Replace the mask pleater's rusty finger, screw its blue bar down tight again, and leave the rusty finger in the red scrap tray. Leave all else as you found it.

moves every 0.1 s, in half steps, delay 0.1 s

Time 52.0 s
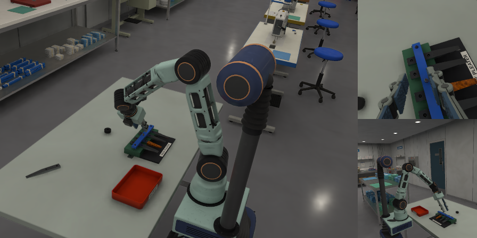C530 R486719591522576561594501465038e527608513

R504500498
hold
hold
R501508502
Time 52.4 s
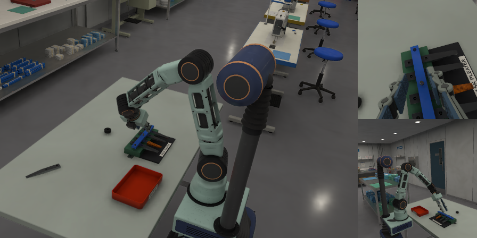C530 R487719591522574563594501466038e527608513

R503518501
R503530501
R503536501
R503530501
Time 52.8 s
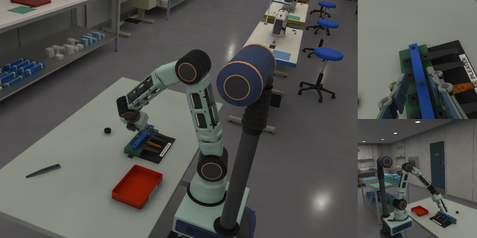C530 R488724591523574563594500466038e523610514

R502520499
R499508498
hold
hold
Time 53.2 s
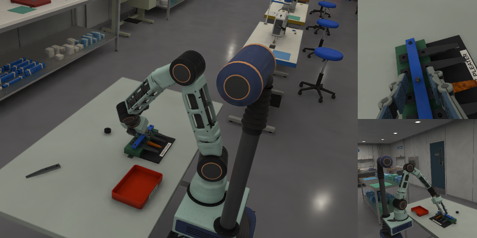C530 R488727591523574563594500466038e521610514

R500500500500502500462
hold
hold
hold
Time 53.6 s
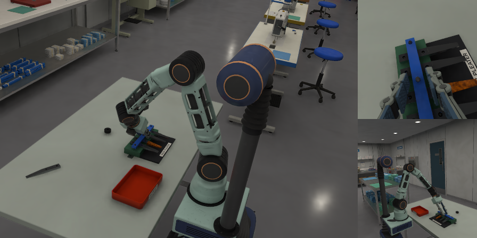C530 R488727591523574563594500465023e521611514

hold
hold
hold
hold
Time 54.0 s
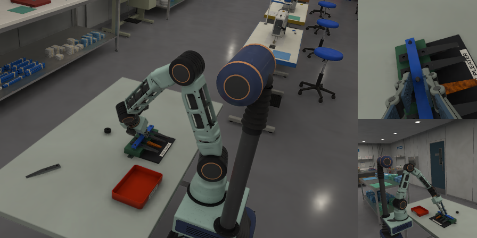C530 R488727591523574563594500465020e521611514

hold
hold
R500490500
R498476501
R493456503
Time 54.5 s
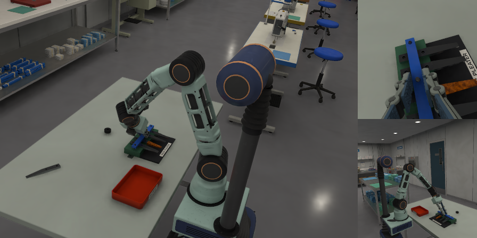C530 R488726591523574563594500465020e523610514

R480446509
R451460518
R427482527
R413504532
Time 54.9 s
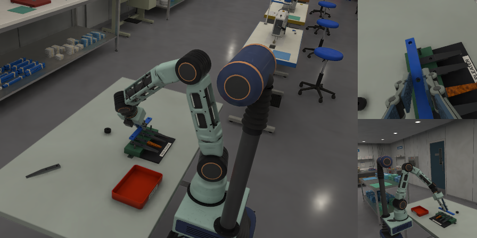C530 R478716595523574563594500465020e520611515

R420520528
R445550519
R476576509e443536506
R493574503e454530501
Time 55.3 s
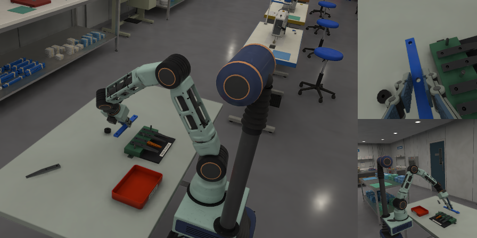C530 R466727599524574563594500465020e505619518

R499560498498498501500e468524502
R501540497
R502524499
R500510500
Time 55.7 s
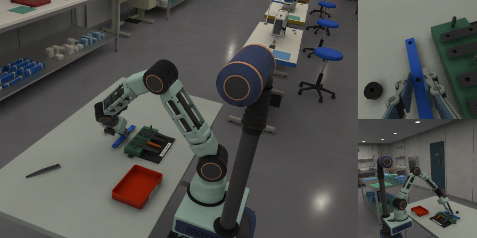C530 R465736599523574563594500466020e500623518

R500504500
hold
hold
R500500500500500500500
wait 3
R500500500500500500516
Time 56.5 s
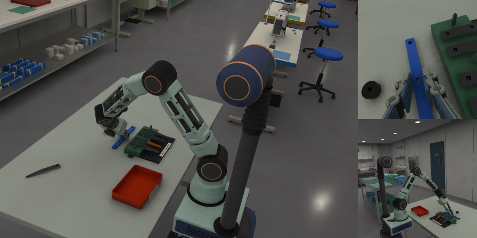C530 R465736599523574563594500466020e500623518

hold
hold
hold
hold
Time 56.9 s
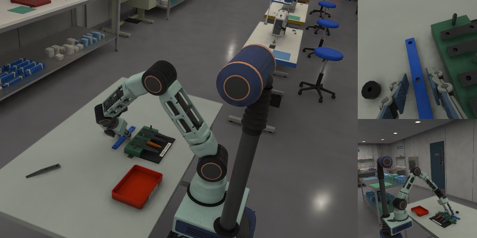C530 R465736599523574563594500466036e500623518

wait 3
R500482500
R500460500
R502430499498506501500
R504414500498514501487
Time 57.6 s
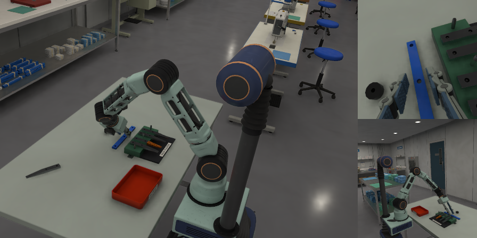C530 R465731599523574563594500465036e505620518

R510430498496530502500
R513458494495548503500
R513482494495556503500
R515496493495556503500
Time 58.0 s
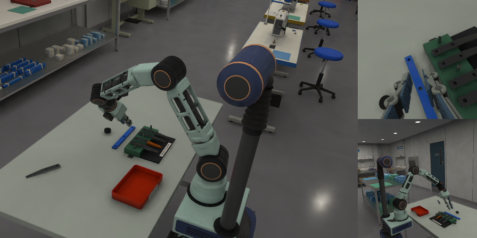C530 R468717598540577550578500437023e504621520

R515502493495558504500
R515502493495558504500
R514502491496560506500
R514502491499562507500
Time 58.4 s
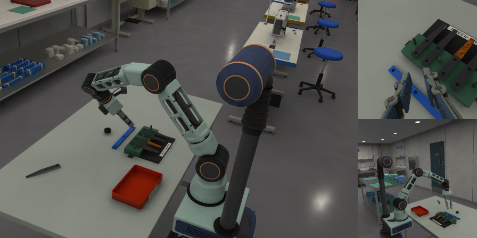C530 R470717596553580529549500413023e497628527

R516502492499562507500
R515502491497562508500
R515500491499564507500
R514500491501564506500
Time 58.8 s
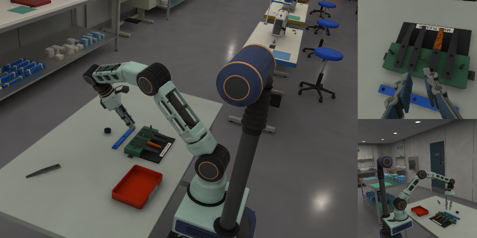C530 R474717594555584498496500400023e495634536

R514502491501564506500
R515502493501564506500
R514502491503562505500
R511500490503562505500
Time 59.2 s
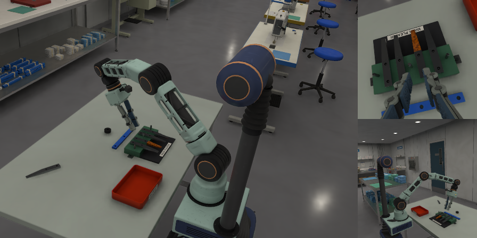C530 R476717592544586475450500414023e497635542

R512500492503564505500
R515502493503564503500
R514500491503564501500
R511500490503564501500
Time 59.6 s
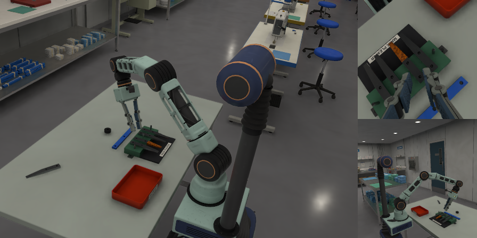C530 R479717590525588459415500448023e502632545

R512502492501562502500e520480495
R512502492501562502500
R512500492502564499500
R513500494502564499500
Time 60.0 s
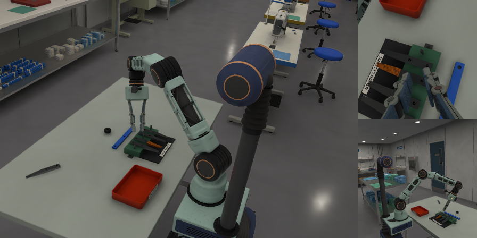C530 R482718589503588453400500494023e507627544

R512502492500564500500
R512502492498564501500
R512500492498564501500
R511500495500562500500
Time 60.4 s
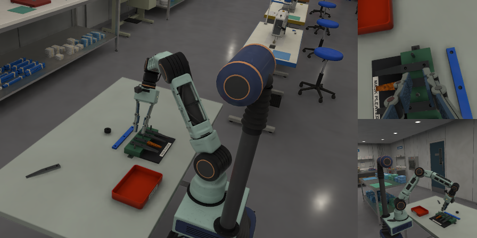C530 R484718587480588456410500543023e514620539

R511500495500562500500
R513502494499564503500
R513502494499562503500
R513500494499562503500
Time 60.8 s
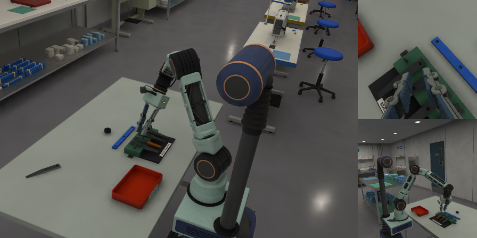C530 R487718586460587470440500580023e523613532

R513500494499564503500
R513500494499564503500
R512500497499562503500
R512500497500562504500
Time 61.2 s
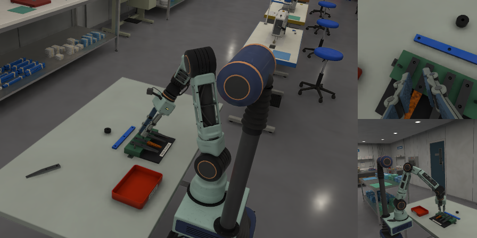C530 R489719585449585489479500598023e537607521

R512502497502562504500
R512500497501560502500
R510498498501546502500
R506498499501532502500
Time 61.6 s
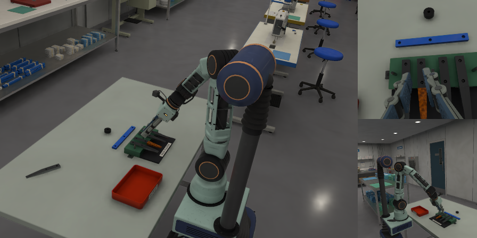C530 R492719584447584513524501597023e556604512

R503500501503516501500
R500500500502504499500
hold
R501500502
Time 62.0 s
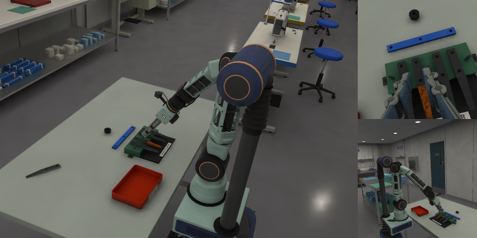C530 R492719584449584519535500594023e559604511

hold
R500502500
R500510500
R500522500
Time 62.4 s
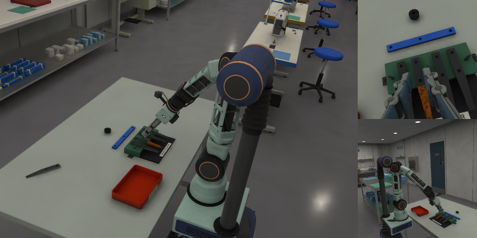C530 R493719584449584519534500594023e558604511

R499536498
R498542501
R501536502
R500524500
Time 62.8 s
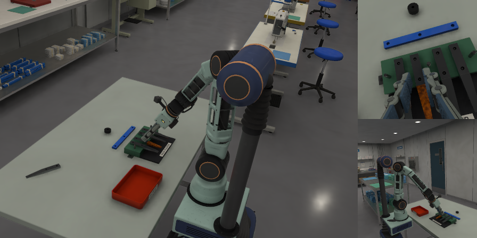C530 R492727584449584519534500594023e548604515

R502510499498500501500
R500504500
hold
R500500500500500500477
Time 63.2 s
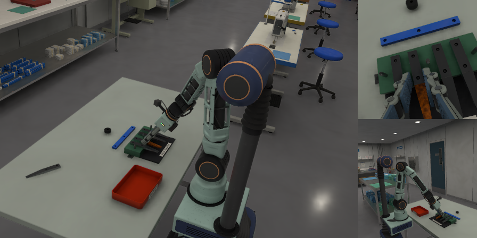C530 R492729584449584518534500594023e545605516

hold
hold
hold
hold
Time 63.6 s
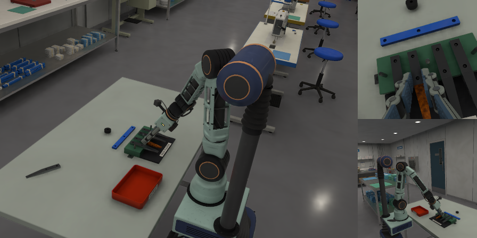C530 R493729584449584519534500594019e545605516

hold
hold
hold
R500486500
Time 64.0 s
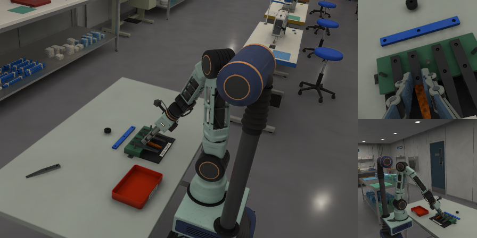C530 R493729584449584519534500594018e545605516

R499468498500498500500
R498446490502492504500
R496438482503484505500e588500475
R496450469502470510500
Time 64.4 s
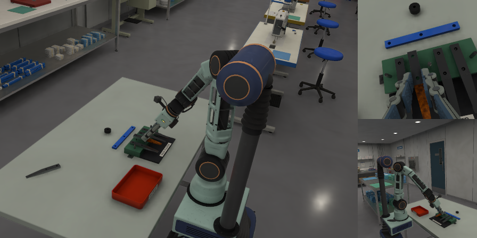C530 R492719582446583516528500596018e559604512

R495472456502458514500
R494488450501454517500
R493494448499454518500
R493496446497454517500
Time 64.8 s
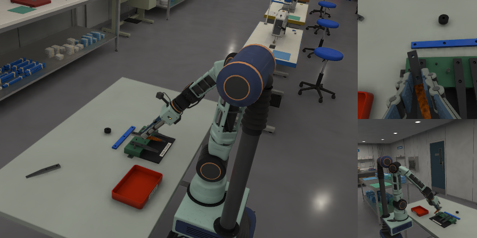C530 R491715572434575497496500600018e560604512

R494498443496452515500
R496500438497452512500
R498504430496452511500
R500504425496450506500
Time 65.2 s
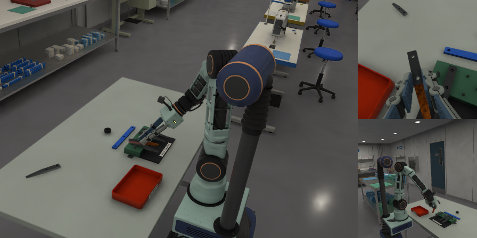C530 R490715560432569475465500594018e543605517

R500504423496450502500
R500502425499452498500
R500502429503452497500
R500500434505452496500
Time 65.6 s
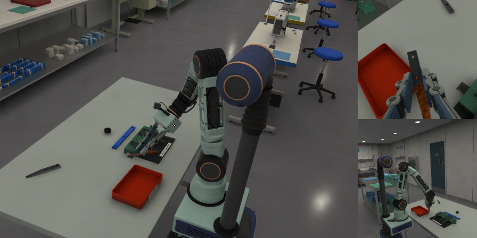C530 R490716541449569448429500570018e538606517

R498500439506454495500
R498500439510454493500
R499500441515454493500
R498500444515454495500
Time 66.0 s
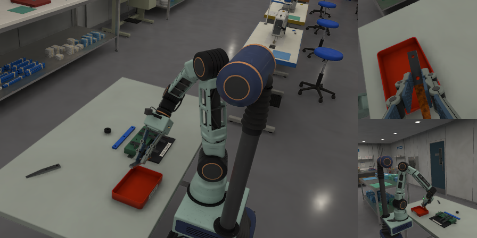C530 R489716528473575440409500541018e542605513

R498500444515454495500
R498506444514456498500
R498512448513460500500
R500526467509474500500
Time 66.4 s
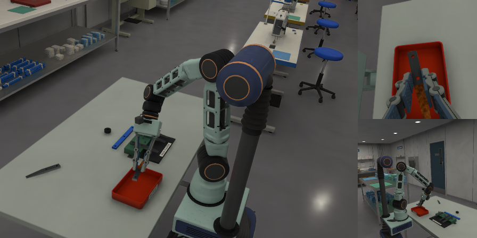C530 R489718517493582443401500512018e545605511

R499532487502490499500
R501522497
hold
hold
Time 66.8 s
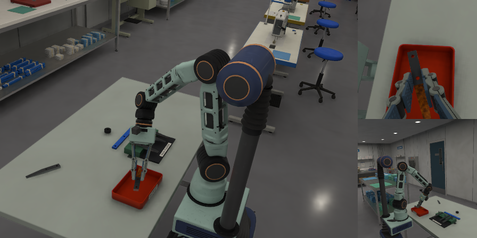C530 R489723513499583445400500503018e540605510

hold
R500512500
R502526499
R502544499e449510490
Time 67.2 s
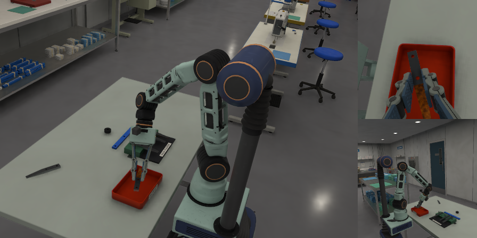C530 R489726513498584445400500504018e537606510

R502554499
R500546500
R501526502
R503512501
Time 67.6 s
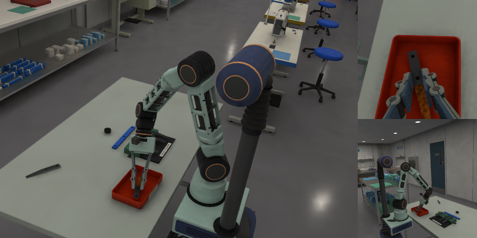C530 R489735513498584445400500504018e526609509

hold
hold
R500500500500500500500
hold
hold
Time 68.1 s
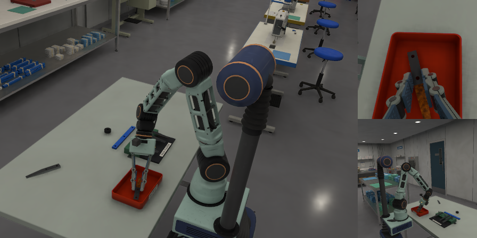C530 R489735514497583445400499504018e526609509

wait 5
R500500500500500500515
hold
hold
hold
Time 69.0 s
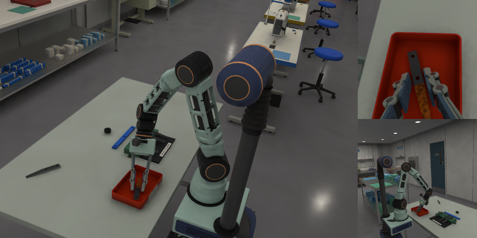C530 R489735513497583445400499504034e526609509

hold
hold
R500484500502500499500
R496464502
R479444503504504500500
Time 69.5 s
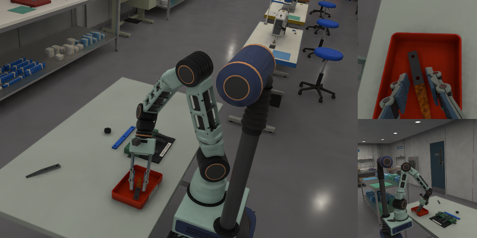C530 R489731514498584446400500504034e530607509

R455436508508512498503
R426454512514520498500
R402480517516526497500
R392496519518528496500
